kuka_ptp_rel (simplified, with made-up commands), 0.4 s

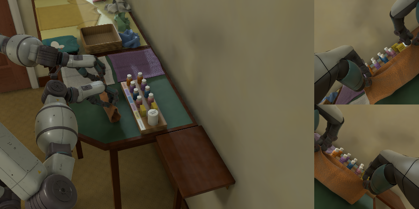R joints 61 42 -78 133 -19 -83 75, 575 -31 115, 50 -1 -87, 86 14 49, 4, tips 21 53 151, 30 72 154, 6 81 153. L joints 25 46 -36 136 -14 -62 53, 579 154 114, 50 0 -87, -86 14 -49, 0, tips 22 -45 153, 30 -65 155, 6 -65 154. Torso joints 490. Base. Camera 379 -1128 1134, 26 68 -68, 94 -33 3

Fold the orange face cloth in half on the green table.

R: PTP_REL {A1 -2.24, A2 -0.02, A3 -1.20, A4 0.16, A5 -2.30, A6 -0.40, A7 0.57}
R: GRIP(0.0)
L: PTP_REL {A1 -3.02, A2 0.73, A3 -0.79, A4 0.43, A5 -3.35, A6 0.95, A7 1.89}
